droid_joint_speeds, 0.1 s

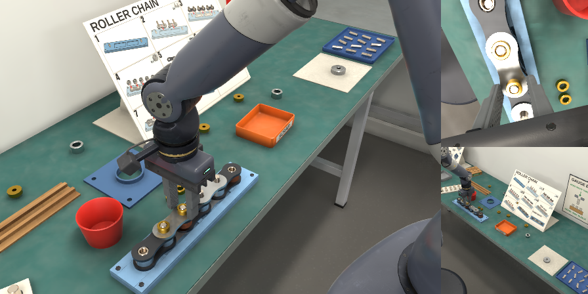R joints -31 42 94 0 44 102, 430 223 64, -1 0 -100, 95 32 -1, 34. Torso joints 505. Base. Camera -37 472 593, 65 -46 -61, -58 -82 0

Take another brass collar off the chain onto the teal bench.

[-0.01, 0.00, -0.01, -0.01, 0.02, 0.01, 0.91, 0.000, 0.000, 0.000, 0.00]
